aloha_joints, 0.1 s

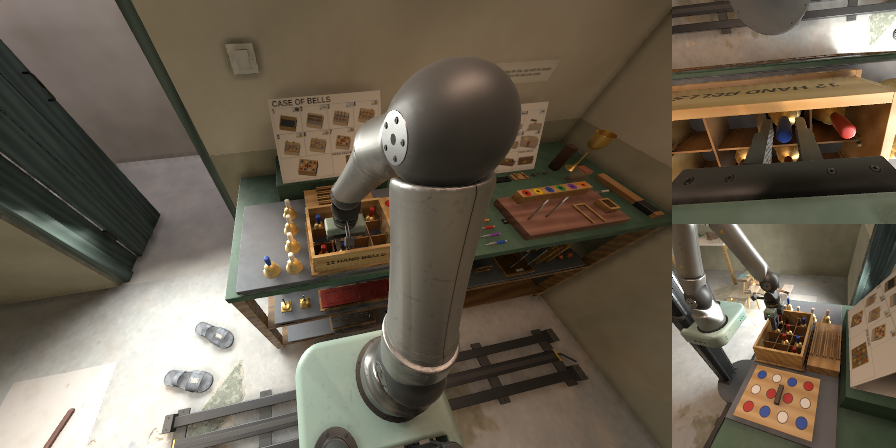R joints -7 14 -1 133 0 34 6, 395 37 104, 0 0 -100, 0 100 0, 26. Torso joints 517. Camera 7 136 703, 62 -12 -77, -18 -98 0
[-0.115, 0.243, -0.010, 2.316, 0.001, 0.586, 0.104, 0.23, 0.517]

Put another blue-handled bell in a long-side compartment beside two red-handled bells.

[-0.114, 0.236, -0.010, 2.315, 0.002, 0.593, 0.103, 0.28, 0.517]
